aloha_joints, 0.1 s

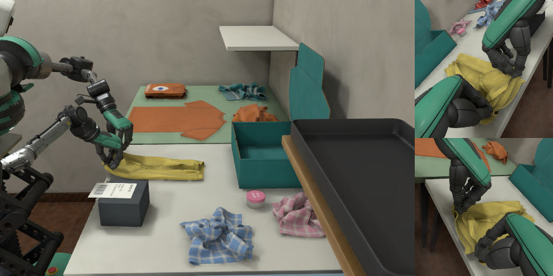R joints 67 51 -72 130 49 -64 49, 413 -27 853, -8 13 -99, 84 54 0, 0, tips 17 40 125, 22 48 125, 8 52 127, -13 47 122, -28 49 110. L joints 70 60 -74 132 54 -58 45, 420 73 853, -8 -13 -99, -85 53 0, 0, tips 13 -45 125, 21 -49 125, 2 -50 127, -13 -47 121, -28 -49 109. Torso joints 206. Base. Camera 706 -1148 1418, 2 92 -40, 100 -2 0
[1.213, 1.056, -1.290, 2.297, 0.936, -1.011, 0.782, 0.00, 0.013, -0.045, 0.125, 0.021, -0.049, 0.125, 0.002, -0.050, 0.127, -0.013, -0.047, 0.121, -0.028, -0.049, 0.109, 1.172, 0.886, -1.261, 2.271, 0.853, -1.118, 0.848, 0.00, 0.017, 0.040, 0.125, 0.022, 0.048, 0.125, 0.008, 0.052, 0.127, -0.013, 0.047, 0.122, -0.028, 0.049, 0.110, 0.206, 0.000, 0.000, 0.000]

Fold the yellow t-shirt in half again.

[1.273, 1.041, -1.284, 2.267, 1.023, -1.034, 0.758, 0.01, 0.020, -0.084, 0.103, 0.018, -0.026, 0.113, 0.006, -0.036, 0.119, -0.013, -0.047, 0.121, -0.028, -0.050, 0.109, 1.215, 0.870, -1.232, 2.245, 0.933, -1.154, 0.821, 0.00, 0.020, 0.079, 0.103, 0.018, 0.027, 0.114, 0.005, 0.038, 0.119, -0.013, 0.047, 0.122, -0.028, 0.049, 0.110, 0.207, 0.000, 0.000, 0.000]
